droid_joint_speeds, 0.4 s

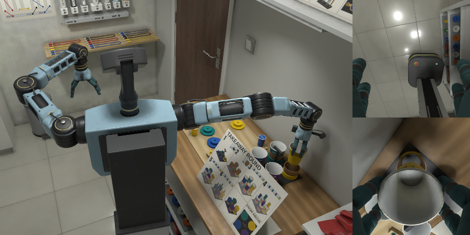R joints 47 115 -100 53 -42 66 -37, 55 -779 182, 0 0 -100, -78 62 0, 65, tips 19 -41 131, 19 40 131, -19 40 131, -19 -41 131. L joints 105 38 -93 84 -79 97 -43, 524 180 330, 0 0 -100, 0 -100 0, 112, tips 19 66 131, 19 -66 131, -19 -66 131, -19 66 131. Torso joints 761. Base. Camera -886 54 1207, 77 -19 -61, -23 -97 2

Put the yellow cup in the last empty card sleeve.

[0.02, -0.03, -0.06, -0.02, 0.03, -0.03, -0.02, 0.44, 0.000, 0.000, 0.000, 0.000, 0.000, 0.000, 0.000, 0.000, 0.000, 0.000, 0.000, 0.000, 0.00, 0.00, 0.00, 0.00, 0.00, 0.00, 0.00, 0.00, 0.000, 0.000, 0.000, 0.000, 0.000, 0.000, 0.000, 0.000, 0.000, 0.000, 0.000, 0.000, 0.000, 0.000, 0.000, 0.000]
